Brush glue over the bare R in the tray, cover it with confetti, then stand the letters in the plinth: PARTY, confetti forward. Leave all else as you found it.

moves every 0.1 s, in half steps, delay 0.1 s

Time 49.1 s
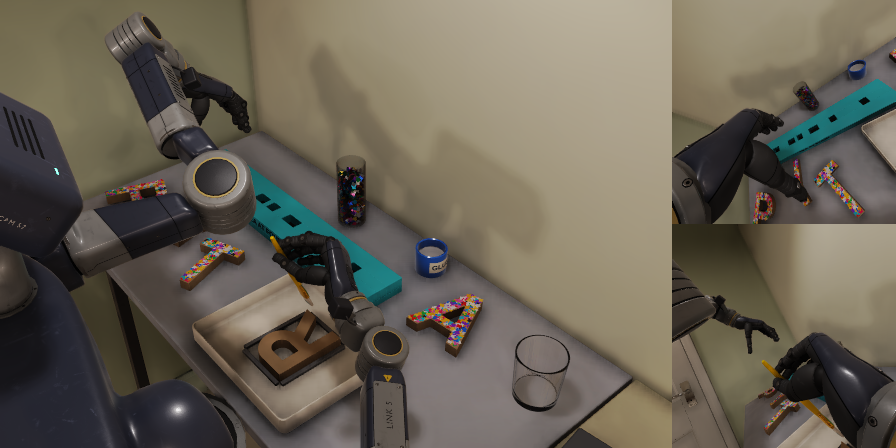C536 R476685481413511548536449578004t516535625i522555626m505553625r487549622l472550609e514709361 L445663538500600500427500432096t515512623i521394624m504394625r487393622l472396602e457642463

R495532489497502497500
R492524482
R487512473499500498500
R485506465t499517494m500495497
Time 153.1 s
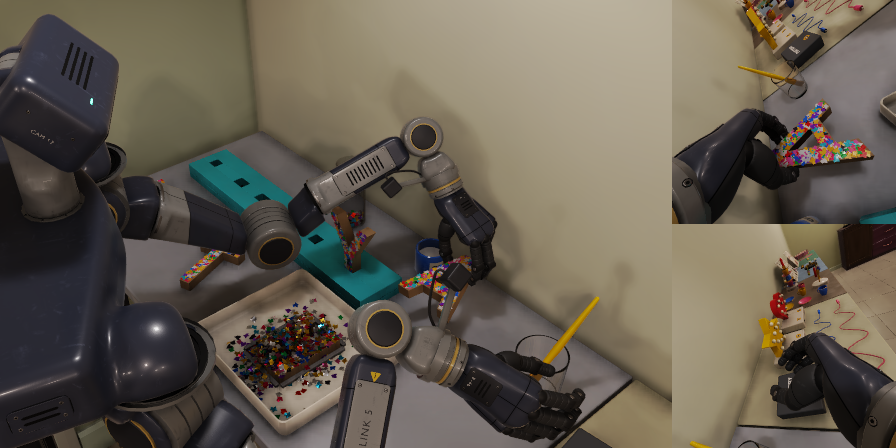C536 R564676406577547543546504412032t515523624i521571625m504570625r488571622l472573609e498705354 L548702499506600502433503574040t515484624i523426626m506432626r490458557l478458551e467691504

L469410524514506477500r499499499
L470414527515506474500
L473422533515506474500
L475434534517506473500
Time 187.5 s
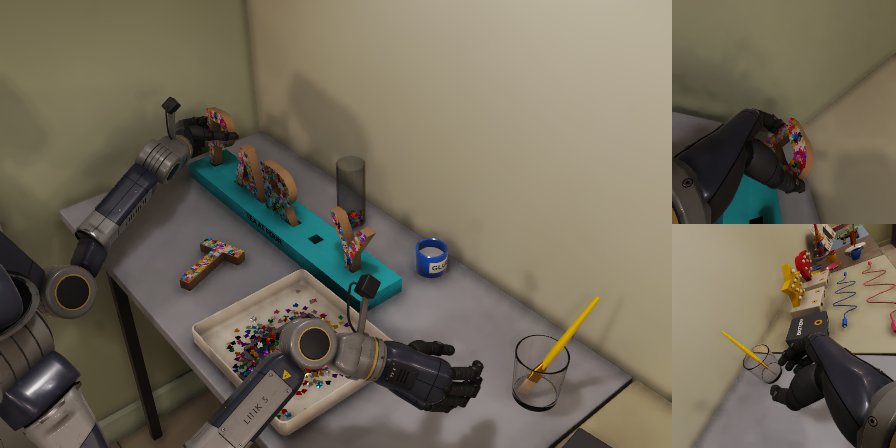C536 R541701440563547562568504427032t515523624i521571625m504570625r488571622l472573609e441710377 L431700609574524562566493425083t515502625i524403627m506406626r490457556l478458551e375715493

L493510483519498494500
L496510486516500496500
L495512489512500497500e486510488
L496514491507500497500e490508491
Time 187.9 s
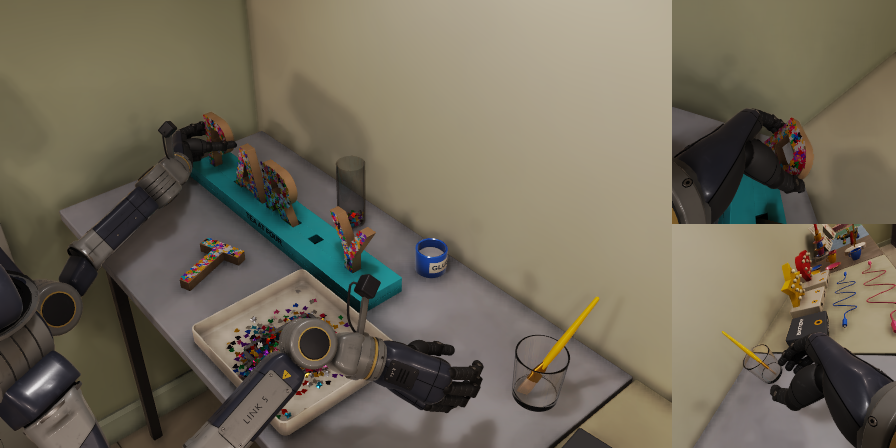C536 R541701440563547562568504427032t515523624i521571625m504570625r488571622l472573609e441710377 L430702606574514565566501425083t515502625i523403627m506406626r490457556l478458551e370719489

L498516494
L496516500
L496510502
hold
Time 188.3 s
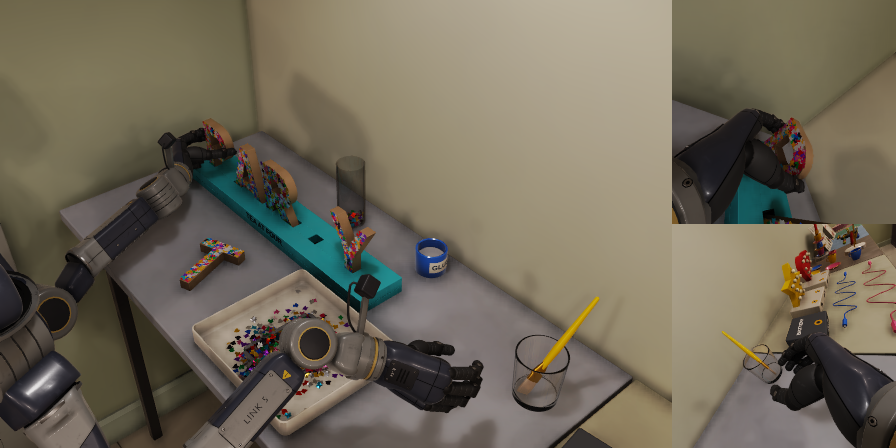C536 R541701440563547562568504427032t515523624i521571625m504570625r488571622l472573609e441710377 L430706605575513565566501425083t515502625i524403627m506406626r490457556l478458551e368720489

hold
Lt500495501i500501500m500505500
Lt500499500i500501500m500501500
Lt500501500i500498500m500498500
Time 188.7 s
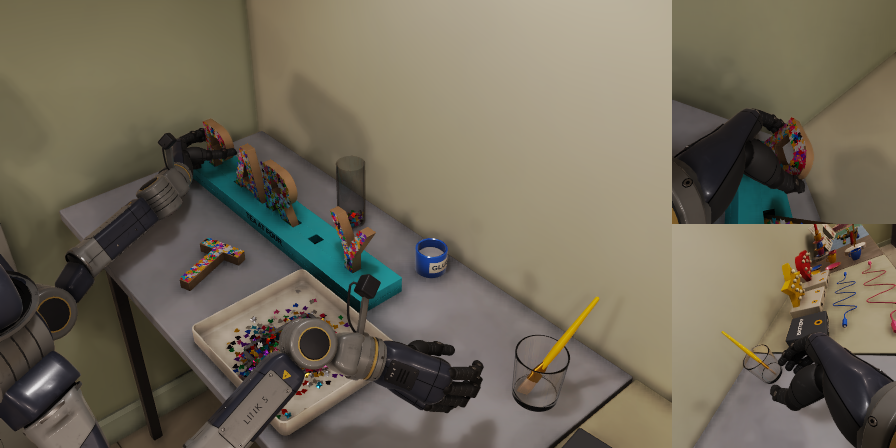C536 R541701440563547562568504427032t515523624i521571625m504570625r488571622l472573609e441710377 L430706605574513565566501425084t515503625i524403627m506406626r490457556l478458551e368720489

Lt500502500i500497500m500497500
Lt500503500i500497499m500496500
Lt500505499i500497499m500491500r500501502l500501501
Lt500505499i500495499r500503503l501503503
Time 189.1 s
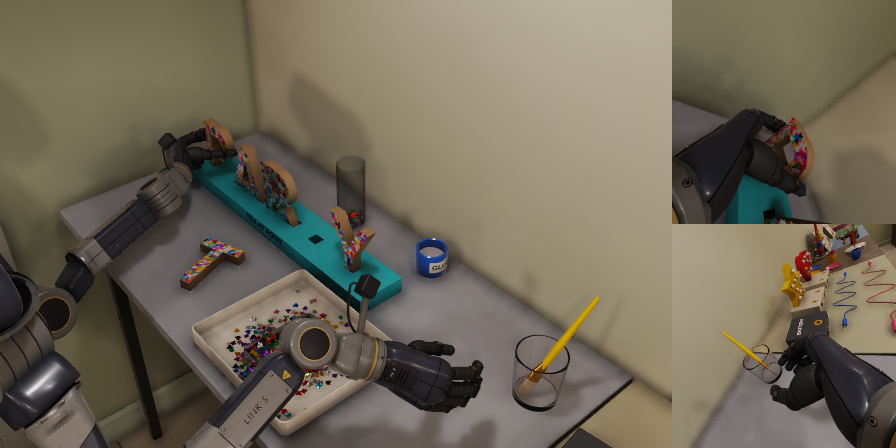C536 R541701440563547562568504427032t515523624i521571625m504570625r488571622l472573609e441711377 L430706605574513565566501425092t515508624i524402627m506400626r490457556l478458551e368720489

Lt500506498i500492497r500501505l500501504
Lt500503499r500501503l501502504
Lt500501500i500497499r500500502l500501506
Lr500499504
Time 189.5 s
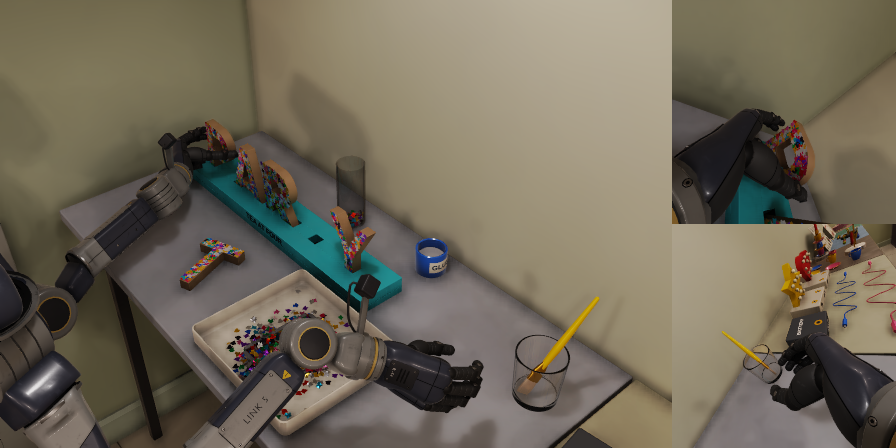C536 R541701440563547562568504427032t515523624i521571625m504570625r488571622l472573609e441711377 L430706605574513565566501425096t515513623i524394624m506395626r490459561l479461556e368720489

Lr500500504
hold
hold
L491498495r500501501
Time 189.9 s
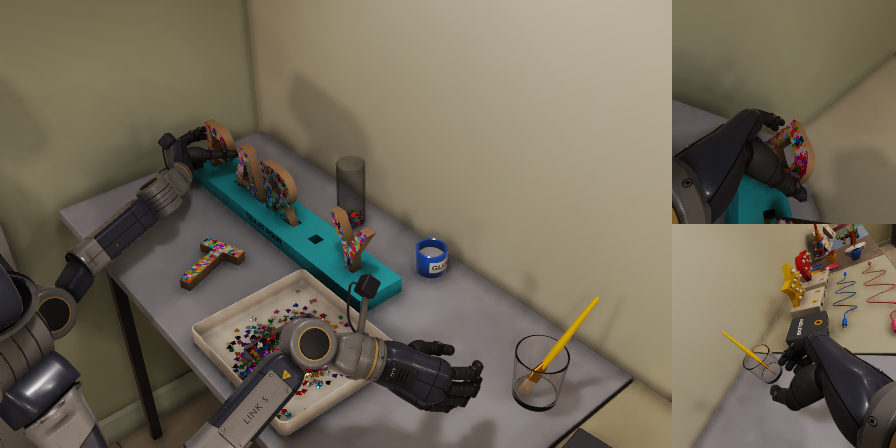C536 R541701440563547562568504427032t515523624i521571625m504570625r488571622l472573609e441711377 L430706605574513565566501425096t515512623i524394624m506395626r490459565l478461559e368720489

L481494486r500501501
L467486473501502502500
L453478461503504503500r500500501
L463470463505512507500t500492501i500511501m500507499
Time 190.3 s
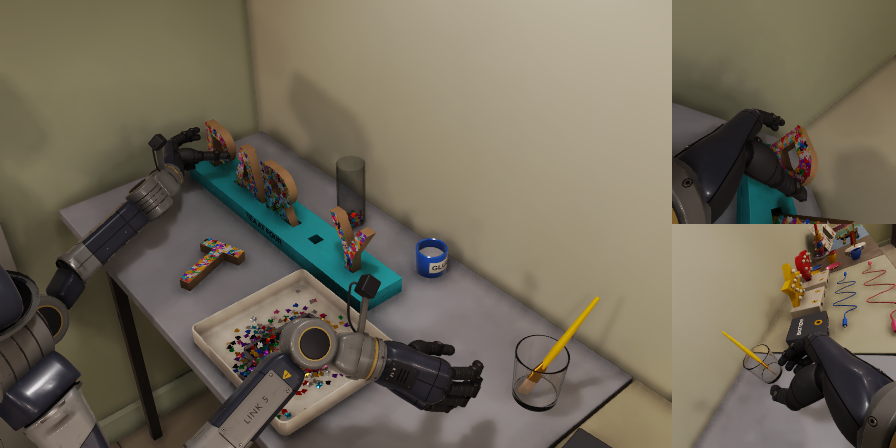C536 R541701440563547562568504427032t515523624i521571625m504570625r488571622l472573609e441711377 L424703599575513564565503424096t515512623i524394624m506395626r490460566l478461559e362723485

L492462475509522511500t500488501i500515501m500511499
L512460486513526516500t500489501i500514501m500511500
L515464489516528517500t500488500i500511500m500513500
L517466489515530515500t500488500i500512500m500513500
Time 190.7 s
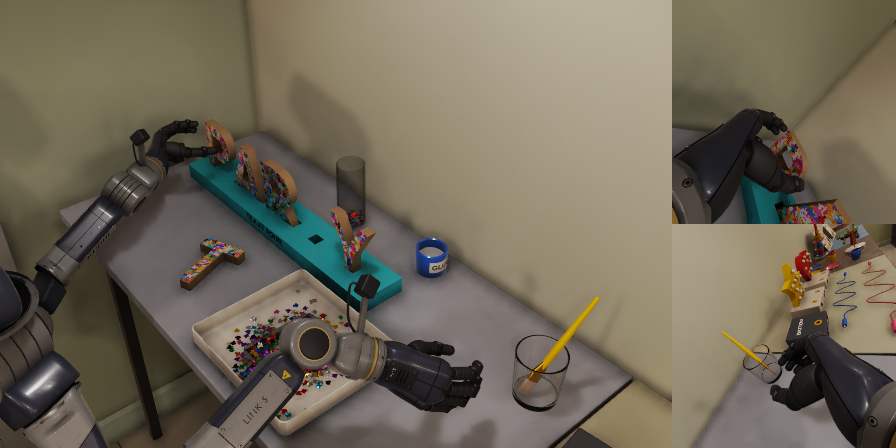C536 R541701440563547562568504427032t515523624i521571625m504570625r488571622l472573609e441710377 L425695594584517551548516414075t515499625i524411626m506408625r490460566l478461559e356726487

L514466488513528516500t500488500i500510500m500512500
L514470486514528518500t500488500i500511500m500512500
L515474483514530518500t500489500i500505500m500510500
L513478484513530516500i500505500m500505500
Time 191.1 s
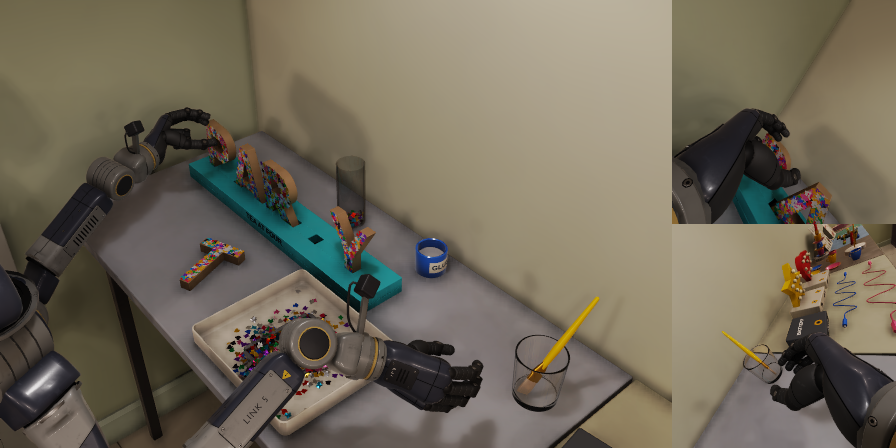C536 R541701440563547562568504427032t515523624i521571625m504570625r488571622l472573609e441710377 L429689591591525534526530408046t515484625i524424626m506423625r490460566l478461559e351727495

L512480482515528515500t500498500i500503500m500503500
L511482480515528515500i500502500
L511484480513530516500t500496499i500504499m500504499r500500499
L509486479513530516500t500498500i500501500m500501500r499500500
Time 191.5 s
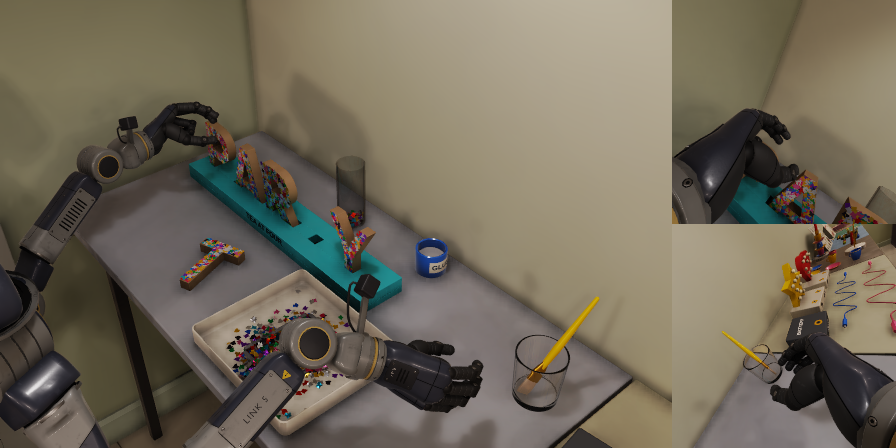C536 R541701440563547562568504427032t515523624i521571625m504570625r488571622l472573609e441710377 L433685586593533517501542409040t515481624i524427626m506426625r490460566l478461559e347726503

L509488479513528516500t500495500i500502500m500502500
L508488477515528515500t500501500i500499500m500499500r500500501
L508492477514530518500t500501500m500499500
L508494477514530518500
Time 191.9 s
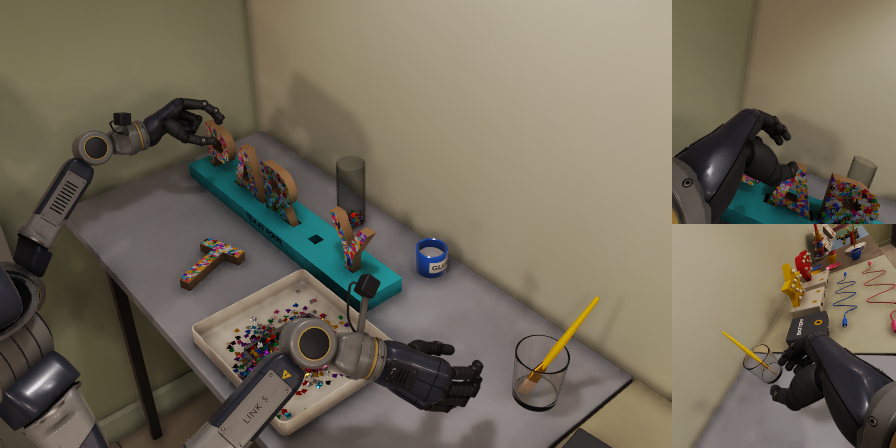C536 R541701440563547562568504427032t515523624i521571625m504570625r488571622l472573609e441711377 L435684581589545501476550417037t515479624i524428625m506427625r490460566l478461559e346724510

L507496475513528516500
L505496474513528516500
L505496474515528515500
L505498474515528515500
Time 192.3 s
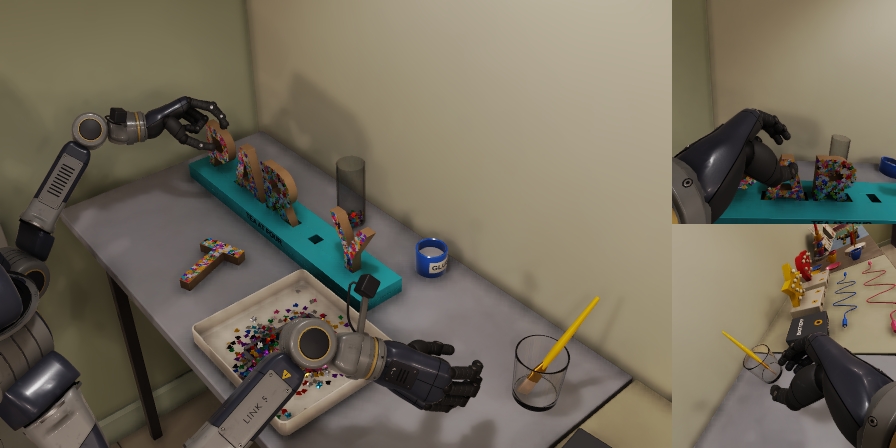C536 R541701440563547562568504427032t515523624i521571625m504570625r488571622l472573609e441711377 L436684575582556487452554430038t515479624i524427625m506427625r490460566l478461559e347721517

L506500474513530516500
L505500474513528516500
L506502472513528516500
L506504472513528516500
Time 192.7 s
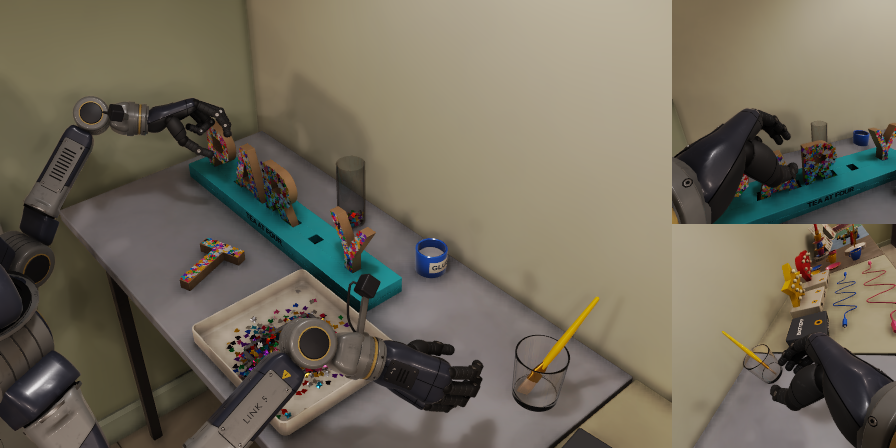C536 R540701440563547562568504427032t515523624i521571625m504570625r488571622l472573609e441711377 L438685568570568477432552449038t515479624i524427625m506427625r490460566l478461559e348717524

L504504472514528518500
L503504471514528518500
L503506471513528516500
L504510468513528516500
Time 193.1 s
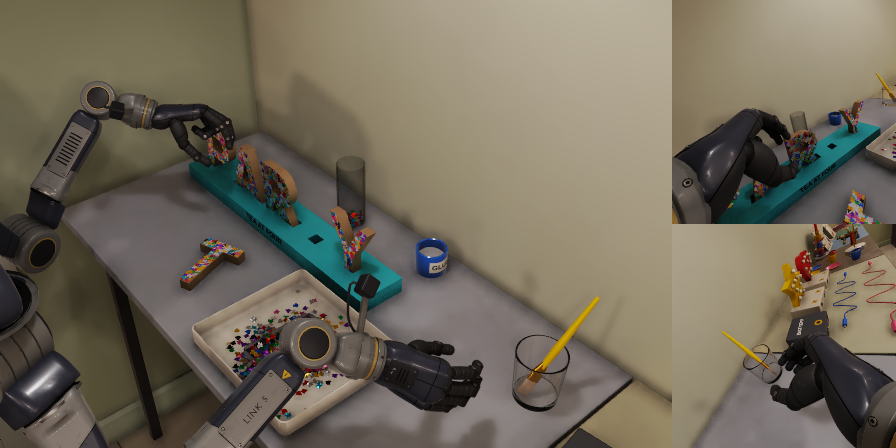C536 R540701440563547562568504427032t515523624i521571625m504570625r488571622l472573609e441711377 L438686562554579472416547471038t515479624i524427625m506427625r490460566l478461559e350712530

L503512466513528516500
L501514465513528516500
L499516466513528516500
L499520466514528518500
